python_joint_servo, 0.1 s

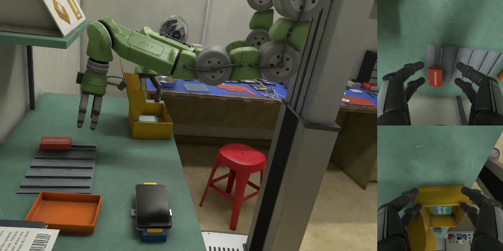R joints 14 -8 55 56 84 -147 -139, 476 -199 910, -9 42 -90, -98 -20 1, 84, tips 19 -50 146, 18 50 147, -18 51 147, -18 -49 147. L joints -4 6 60 38 37 -117 -34, 611 174 952, 16 3 -99, -24 97 -1, 64, tips 19 40 147, 18 -40 147, -18 -40 146, -18 40 146. Torso joints 777. Base. Camera 374 1075 1336, -7 -92 -38, -99 2 13
right.servo_j([0.251, -0.137, 0.953, 0.970, 1.468, -2.567, -2.421])
right.gripper.move(0.084)
right.move_thumb(0.019, -0.050, 0.146)
right.move_index(0.018, 0.050, 0.147)
right.move_middle(-0.018, 0.051, 0.147)
right.move_ring(-0.018, -0.049, 0.147)
left.servo_j([-0.063, 0.098, 1.052, 0.671, 0.643, -2.040, -0.592])
left.gripper.move(0.064)
left.move_thumb(0.019, 0.040, 0.147)
left.move_index(0.018, -0.040, 0.147)
left.move_middle(-0.018, -0.040, 0.146)
left.move_ring(-0.018, 0.040, 0.146)
torso.move(0.777)
base.move(0.000, 0.000, 0.000)

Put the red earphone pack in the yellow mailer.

right.servo_j([0.243, -0.149, 0.924, 1.008, 1.432, -2.532, -2.445])
right.move_index(0.018, 0.049, 0.146)
right.move_middle(-0.018, 0.044, 0.148)
right.move_ring(-0.018, -0.047, 0.147)
left.servo_j([-0.069, 0.130, 0.882, 0.787, 0.408, -1.666, -0.770])
